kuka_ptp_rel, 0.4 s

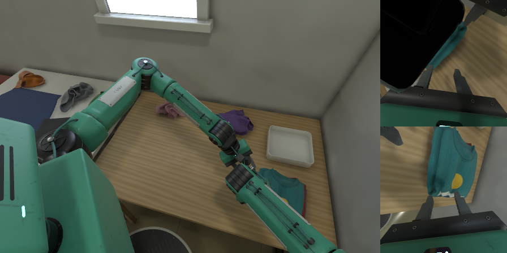R joints 94 18 -110 108 61 -85 29, 572 -53 139, 44 -21 -87, 80 -35 49, 49. L joints 89 41 -107 109 69 -40 -29, 603 74 139, 34 -47 -81, -87 18 -47, 49. Torso joints 626. Base. Camera 258 -172 871, 27 58 -77, 88 -47 -5

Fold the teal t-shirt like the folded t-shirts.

R: PTP_REL {A1 0.98, A2 4.17, A3 -0.32, A4 -3.37, A5 6.52, A6 5.44, A7 -20.73}
R: GRIP(52.7)
L: PTP_REL {A1 -0.90, A2 -3.89, A3 1.60, A4 -0.65, A5 -1.04, A6 -5.49, A7 14.44}
L: GRIP(52.6)
SET_torso({t1 5.9})
